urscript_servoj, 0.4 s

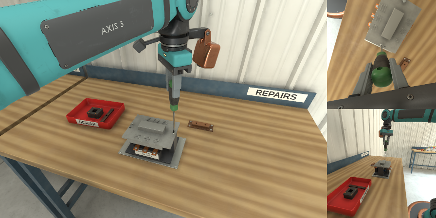R joints 19 -6 90 0 96 30, 561 -166 267, 1 0 -100, 75 66 1, 31. Base. Camera 146 -290 515, 76 28 -59, 34 -94 -2
servoj([0.3231, -0.1037, 1.5621, 0.0046, 1.6737, 0.5271])
rq_move(183)
set_base([0.000, 0.000, 0.0000])

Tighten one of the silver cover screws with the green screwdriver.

servoj([0.3165, -0.0935, 1.5562, 0.0012, 1.6814, 1.5115])
rq_move(255)
